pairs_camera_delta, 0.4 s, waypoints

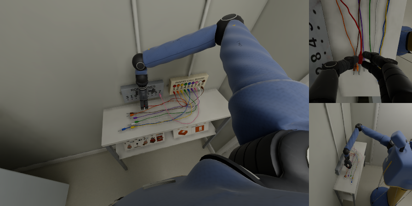R -80 17 881, -1 66 75, 16 75 -65, 7, tips 0 -16 176, 15 14 178, -15 14 178. Base. Head -22 48. Camera 794, 0 -67 -75

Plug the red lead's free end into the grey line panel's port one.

position x=-22 y=+5 z=-13 rotation rx=+0.0 ry=+18.0 rz=+20.9 grip=-7 thumb thumb_x=+0 thumb_y=+21 thumb_z=-10 index index_x=+0 index_y=-16 index_z=-7 middle middle_x=+0 middle_y=-16 middle_z=-7 | base forward=+0 left=+0 turn_left=+0.0
